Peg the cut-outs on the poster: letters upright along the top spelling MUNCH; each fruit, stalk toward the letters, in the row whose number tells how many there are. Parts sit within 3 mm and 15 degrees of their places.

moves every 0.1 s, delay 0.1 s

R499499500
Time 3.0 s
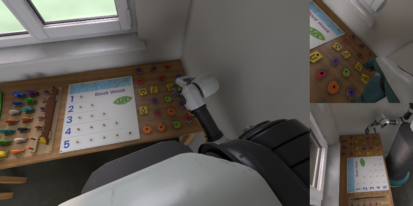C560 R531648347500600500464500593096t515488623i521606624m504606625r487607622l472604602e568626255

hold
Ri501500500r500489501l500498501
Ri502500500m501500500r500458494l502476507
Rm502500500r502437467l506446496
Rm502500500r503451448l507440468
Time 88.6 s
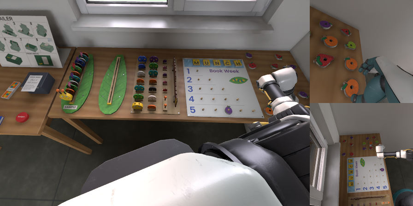C560 R663670339499600499586501450058t515510624i524583625m506583625r490540566l478539559e598595285

hold
hold
hold
hold
hold
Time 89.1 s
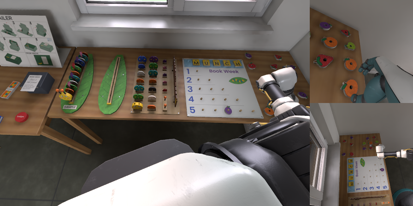C560 R664669339500600499586500450058t515510624i524583625m506583625r490540566l478539559e601595285

hold
hold
hold
R496499498500502499500
R495502498501505499500
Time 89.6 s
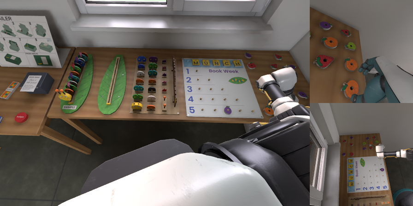C560 R664669339500600499586500449058t515510624i524583625m506583625r490540566l478539559e600595285

R494504498501508500500
R494504499500510500500
R494504499500509500500
R494503499500507500500
R496501499500505499500
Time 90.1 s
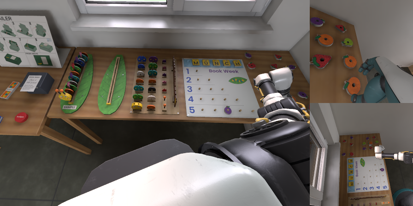C560 R662673339500600500578500437058t515510624i524583625m506583625r490540566l478539559e593597294

R496500499
hold
hold
R498497497
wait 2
R495495499
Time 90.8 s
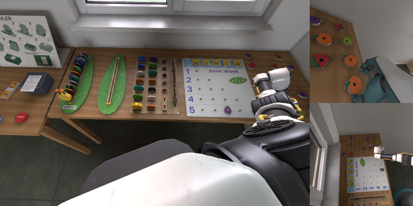C560 R662673339500600500577500436058t515510624i524583625m506583625r490540566l478539559e590596298

R492493501
R487492503
R482493506
R473495512
R465497518500499501500
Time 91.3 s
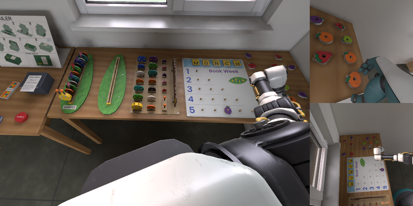C560 R655672343501600500577499436058t515510624i524583625m506583625r490540566l478539559e592599293

R459496522
R458494523
R458493523
R459494522500499500500
R462494521
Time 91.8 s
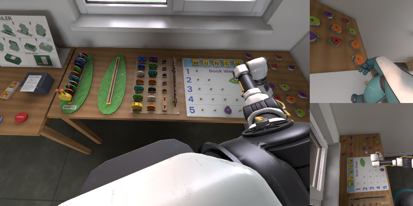C560 R636670354500600500577500437058t515510624i524583625m506583625r490540566l478539559e584603297

R467495518
R475495513
R482496509
R490497504
hold
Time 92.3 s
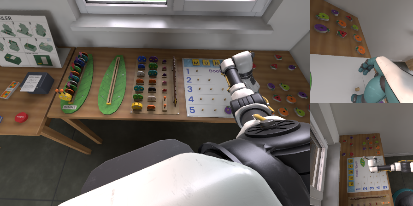C560 R625669361500600500578500437058t515510624i524583625m506583625r490540566l478539559e577604302

hold
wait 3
R500498499
hold
hold
hold
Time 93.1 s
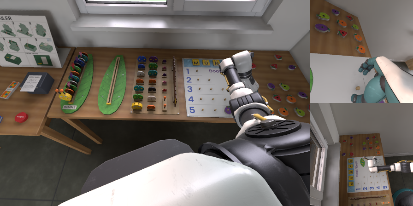C560 R625669361500600500578500437058t515510624i524583625m506583625r490540566l478539559e576604302

B500497495
B499489482
B498478466
B498469453
B498465447
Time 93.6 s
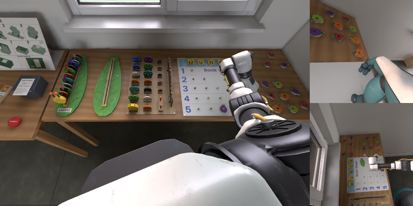C560 R626669361500600500578499437058t515510624i524583625m506583625r490540566l478539559e582603302

B497468449
B498476461
B499487479
hold
hold
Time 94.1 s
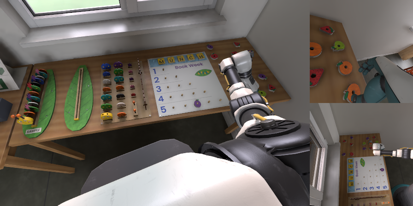C560 R623669361500600500578500437058t515510624i524583625m506583625r490540566l478539559e574604301

R498498498
hold
hold
hold
hold
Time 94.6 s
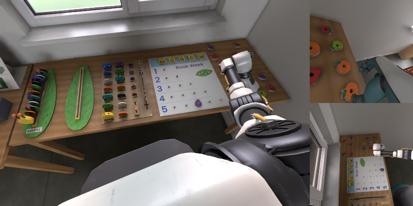C560 R625669361500600500578500437058t515510624i524583625m506583625r490540566l478539559e576604302

hold
hold
hold
R499499499
R495504500
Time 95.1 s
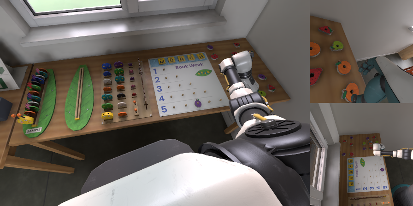C560 R625669361500600500578500437058t515510624i524583625m506583625r490540566l478539559e576604302

R490509501500499500500
R488512501
R489512500500499500500
R493510500
R496509499
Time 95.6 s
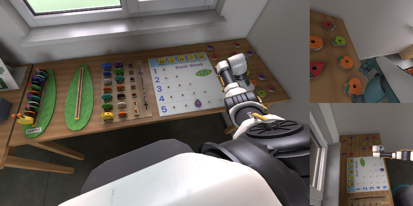C560 R621674362500600500578500438058t515510624i524583625m506583625r490540566l478539559e572604304

R499508499
R499508499t500506500i500494500m500495500
R499506498
R499504498i500495500m500495500
Rt500504500i500495500m500495500
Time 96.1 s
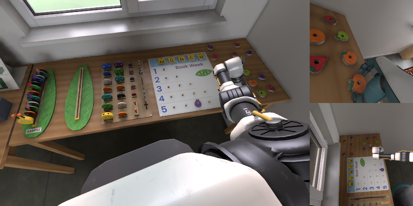C560 R621680362500600500579500438049t515515624i524578625m506579625r490540566l478539559e568602309

Rm500495500
Rt501499500i499500500m500495500
Rt501506500i499499500m500499500r500500499
Rt502512499i499496500m500497499r500500497l501501498
Rt502518497i499493499m500494498
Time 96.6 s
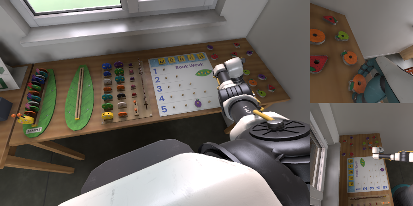C560 R621680362500600500579500438046t514516624i524576625m506576625r490540565l479539559e567602310

Rt502516497r500500497l501500497
R499496497t501516497i500490498m500491498r500500497l500500498
R499488497r500500497l500500498
R493479499501499499500r500500497l500500498
R483475501501497499500
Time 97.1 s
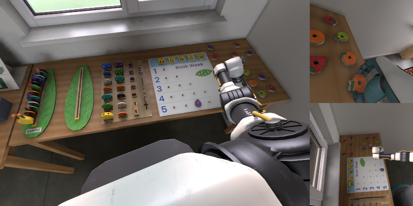C560 R620676362500600500579500438043t514517624i525575625m506576625r490540560l479540555e570605305

R468476503500496500500r500501497l500501498
R455476506500494501500
R443481509500492501500l500501498
R438489510500491500500r499501498l500501498
R435496511499491500500
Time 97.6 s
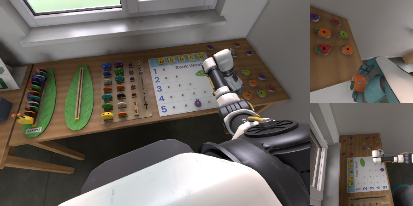C560 R601667365500600501584500446043t514517624i525575625m506576625r490541558l479541552e569610299

R435498512499491500500
R435499512500491500500r500502499
R436499511500491500500
R436499511500491500500
R436498511500490500500
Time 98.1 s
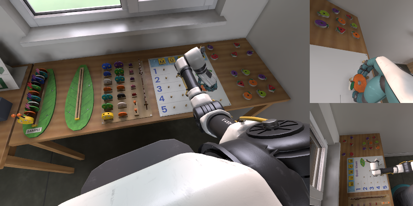C560 R566667372501600500592499461043t514517624i525575625m506576625r490543556l478542551e544615301

R436499511500491500500
R436499511501491500500
R439498510501491501500
R446498508501492501500
R456500507500494500500
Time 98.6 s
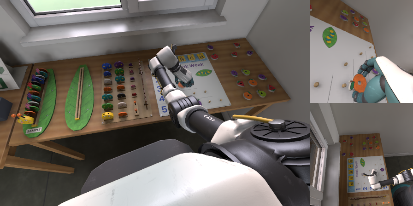C560 R537667377500600500597500476043t514517624i525575625m506576625r490543556l478542551e524610304

R466504505500495500500
R479505503
R490503501
hold
hold
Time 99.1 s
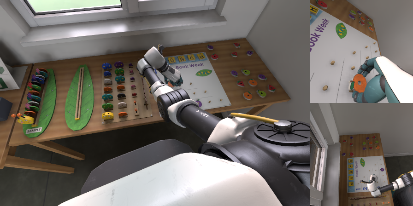C560 R527669379500600500598500480043t514517624i525575625m506576625r490543556l478542551e517605307

hold
hold
hold
hold
R501498499
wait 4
B500499501
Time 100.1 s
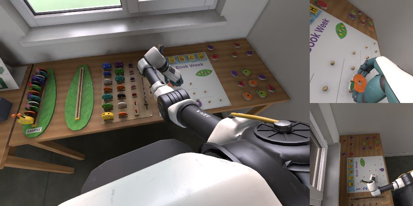C560 R527669379500600500598500480043t514517624i525575625m506576625r490543556l478542551e517606307

B500498502
hold
hold
R499498499
hold
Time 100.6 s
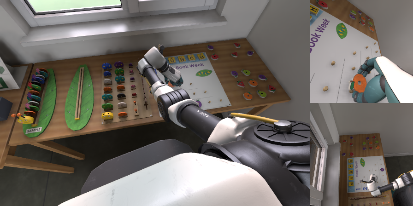C560 R527669379500600500598500480043t514517624i525575625m506576625r490543556l478542551e517605307

hold
hold
hold
R493504499500501500500
R487510499500503500500
R488511499
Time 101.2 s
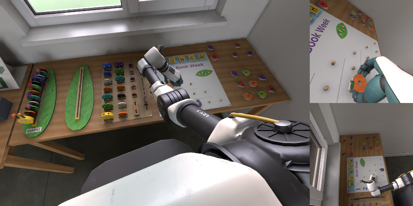C560 R525671380500600500598500479043t514517624i525575625m506576625r490543556l478542551e515603309

R495507499
R499506499
R500506499
R500507499
R500507499t500512498i499494499m500494498
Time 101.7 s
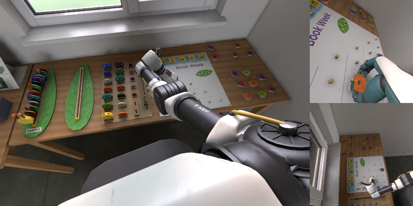C560 R523676380500600500597500478043t514517624i525575625m506576625r490543556l478542551e514598312

R500506498t500504500i500498500m500498500
R500503498t500499500i500501500m500501500
Rt500497500i500503500m500503500
Rt501496500i500505500m500505500
Rt501495500i500506500m500506500r500498504l500500503
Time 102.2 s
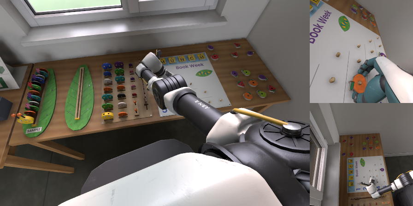C560 R524678380500600500597500478048t514515624i525578625m507578625r490543556l478542551e513596314

Rt501495500i499504500m500506500r500499503l500499503
Ri499503500r500498506l501498506
R499496499r500499504l500499503
R499490499m500502501r500500504l500500503
R499483499t500504500i500498500m500499500r500499504l501499503
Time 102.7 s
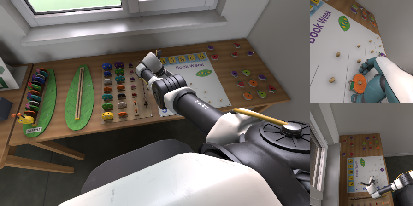C560 R523678380500600500597500478059t515510624i524583625m507584625r490541562l478540557e513597313

R500481497t500510500i500495500m500496500r500499502l501499501
R506480497t500504500i500498500m500499500r500499502l501499501
R517478496t500498500i500501500m500499500l500500501
R534481495500499500500
R549488492500498500500
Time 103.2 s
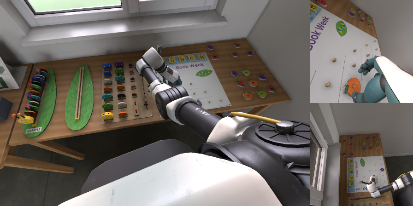C560 R528669379500600500598500478053t515514624i524581625m507582625r490540566l479539559e519607306

R560495490500497500500
R566498490500497500500
R568498490500497499500
R568498489500497499500
R569498489500497499500
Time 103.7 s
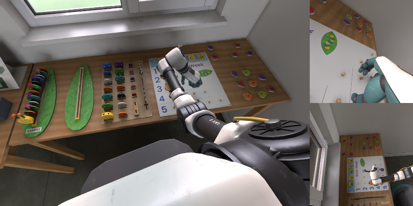C560 R558667375500600500598500483055t515512624i524582625m507582625r490540566l479539560e541617298

R570498489500497500500
R569498490
R569498489500498500500
R570498489500497499500
R570498489500497499500
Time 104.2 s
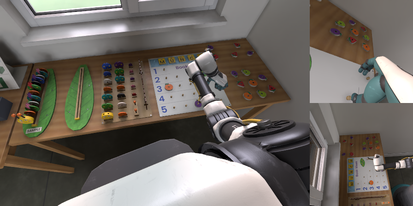C560 R593667370500600500599500487055t515512624i524582625m507582625r490540566l479539560e568615291

R569500490500497500500
R569504490500497500500
R566506490
R559507490501498499500
R548507492501498499500
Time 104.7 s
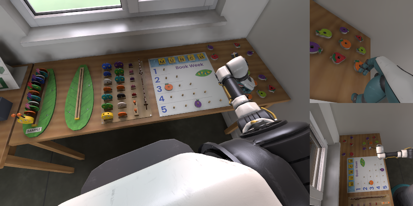C560 R624669366500600499600500492055t515512624i524582625m507582625r490540566l479539560e584608289

R535508494
R522506496500499500500
hold
R501499499
hold
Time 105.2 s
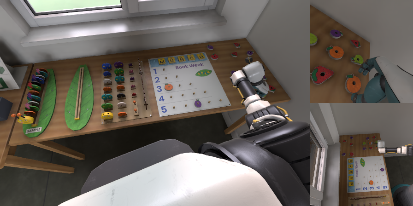C560 R640673364500600500600500494055t515512624i524582625m507582625r490540566l479539560e588604290

hold
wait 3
R498497500
hold
R498498499
hold
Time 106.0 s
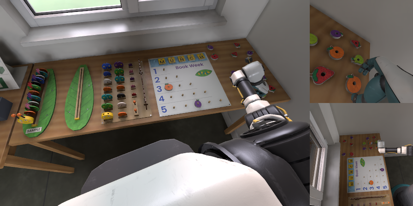C560 R640673364500600500600500494055t515512624i524582625m507582625r490540566l479539560e587605290

hold
R499504498
R499510498
R499513498500501499500
R499512499t500505500i500495500m500495500
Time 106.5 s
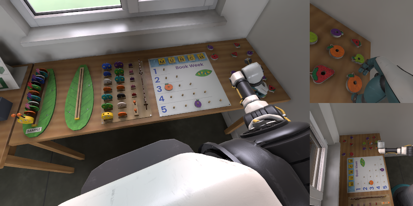C560 R640676364500600500600500494055t515512624i524582625m507582625r490540566l479539560e585606292

R499508499
R499504499t500505500i500495500m500495500
R499501498t500504500i500495500m500495500
Rm500495500
R499500498500500500500t500499500i500499500m499500500
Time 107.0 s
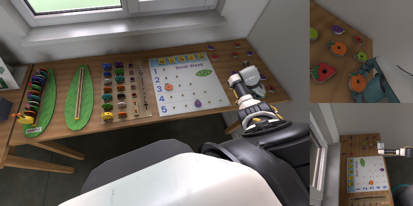C560 R640680364501600500600499493045t515516624i524576625m506576625r490540566l479539560e583606294

Rt500506500i500499500m500498500l500500499
Rt501512499i499496500m500496499r500500497l501500497
Rt501517497i499493499m500493498
Rr500500497l501501497
R499496498t501517497i499491498m500491498r500500497l501500497
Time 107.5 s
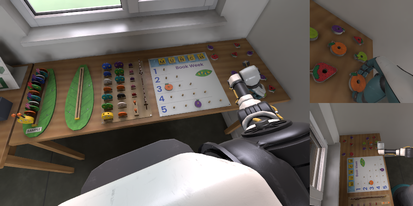C560 R640680364500600500600500493042t515518624i524574625m506575625r490540563l479539557e583606294

R499487498r500500497l500500498
R493479500500498500500r500500497l500500498
R482475502500494500500r500500497l500500498
R467476504500489500500
R452476507500485500500m500492498r500501498l500501498
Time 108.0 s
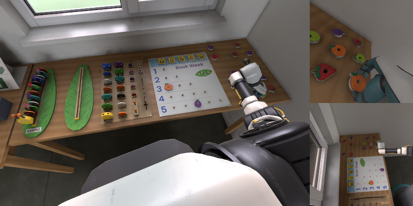C560 R636673364500600500600500498041t515518624i524574625m506574625r491540559l479539553e589606286

R441481509500482500500
R434489511500479500500
R431496512500478501500r499501499l500501499
R432499512499478501500
R432499512500478500500
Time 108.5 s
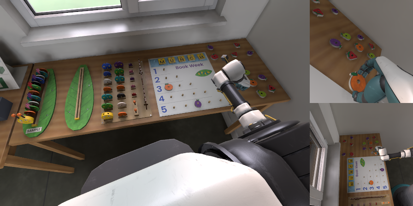C560 R606667370500600500595500531041t515518624i524574625m506574625r490541557l478541551e583614280

R431499513500477500500r500502499l500501500
R432499512500478500500
R431499512500477500500
R432500512500478501500
R431501512500478501500
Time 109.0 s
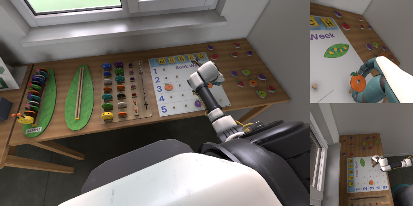C560 R573667376501600500576499565041t515518624i524574625m506574625r490543556l478542551e562623279

R436503512500479500500
R442506510501481500500
R452508508501484500500
R465509505500488501500
R478507503500493501500
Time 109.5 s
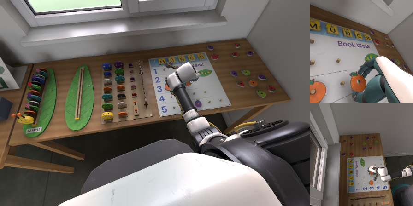C560 R544671381501600500552499586041t515518624i524574625m506574625r490543556l478542551e544626280

R489503501
R497500500500499500500
R500498499
hold
R500499499
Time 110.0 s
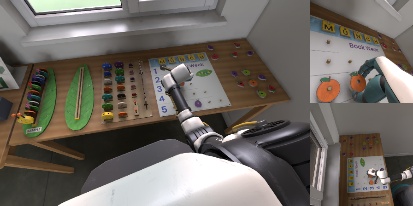C560 R540672382500600500547500588041t515518624i524574625m506574625r490543556l478542551e542625281

R500502499
R501505500501500500500
R501507500
R500508499
R500508499t500517497
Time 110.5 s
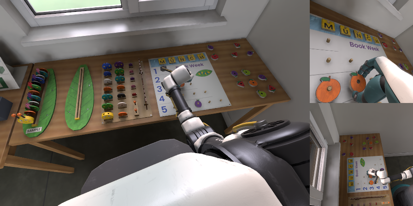C560 R541675382500600500548500588041t515518624i524574625m506574625r490543556l478542551e543626281

R499508499t500513498i500494499m500494498
R499505499t500504500i500498500m500498500
R499503499t500499500i500501500m500501500
Rt500497500i499503500m500503500
Rt500495500i500505500m500505500
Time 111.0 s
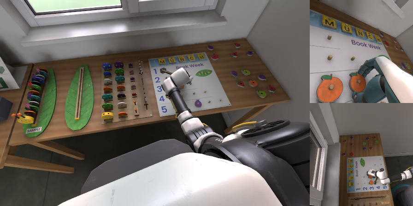C560 R541678382500600500547499588045t514516624i524576625m506576625r490543556l478542551e542626281

Rt501495500i500506500m500506500r500498504l501498503
Ri500504500r500499504l500499503
Rt501497500r500498507l500499504
R500495499m500502500l500499502
R500487499r500499505l500500502
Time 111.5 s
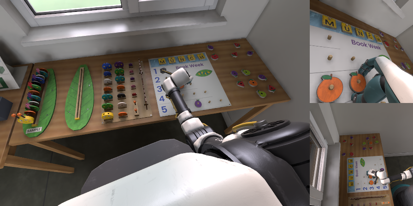C560 R541678382500600500548500588055t515511624i524581625m506582625r490540563l478540555e542626281

R506480499500501500500t500504500i500498500m500498500l501499504
R517477498499502500500t500511499i500495500m500495499r500501500l501499502
R532478496499504500500t500503500i500499500m500499500r500500501l501499503
R546481495500505500500t500507500i500496500m500496500r500500499l501500500
R557486493500507500500t500497500i500501500m500500501r500500501l500500501
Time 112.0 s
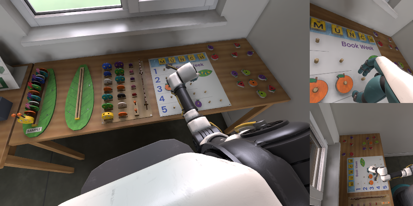C560 R552669381500600500552500586046t515518624i524578625m506579625r490540565l479539559e553625280

R564492493500507500500
R567496492500508500500m500501500
R568498492500508500500
R567498492500508500500
R567498493500508500500
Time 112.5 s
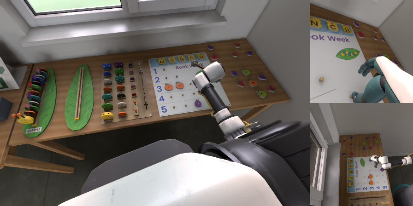C560 R585667378499600500562501578049t515515624i524579625m506579625r490540566l479539559e579617277

R568498493500508499500
R568498493500508499500
R567498492500508500500
R567498492500508500500
R563498493500507499500
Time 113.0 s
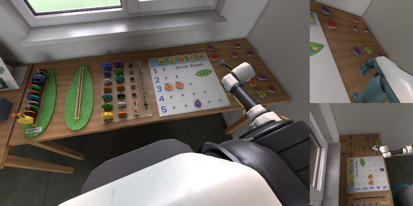C560 R618667374499600499572501569049t515515624i524579625m506579625r490540566l479539559e598602277

R557498494500506499500
R546500495501505499500
R535503496501504500500
R521505496500503500500
R509502498
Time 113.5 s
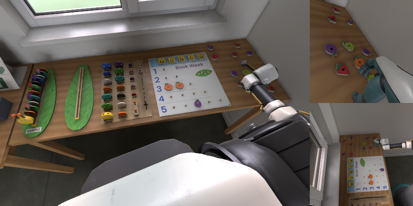C560 R640669372499600500578501563049t515515624i524579625m506579625r490540566l479539559e600598280

hold
hold
hold
B500499501
B499497502
B498494504
